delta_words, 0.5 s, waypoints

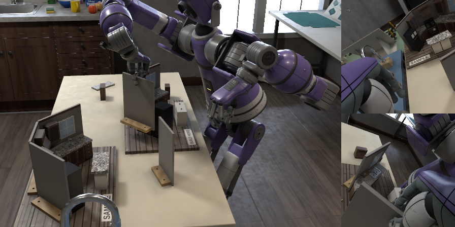R -119 574 1436, 2 100 1, 55 -2 83, 1, tips 16 37 124, 24 54 125, 5 53 126, -10 38 59. L 154 544 1046, 0 100 0, 91 0 41, 21, tips 15 -29 124, 24 -65 125, 6 -64 125, -10 -40 66. Base. Camera 831, 0 44 90, 100 -1 0

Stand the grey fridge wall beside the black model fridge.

R right 38 down 25 near 10 tipaway 0 close 1t501524490i497488495m500489494r500500500 L right 0t500500500i500500500m500500500r500500500 B500500500
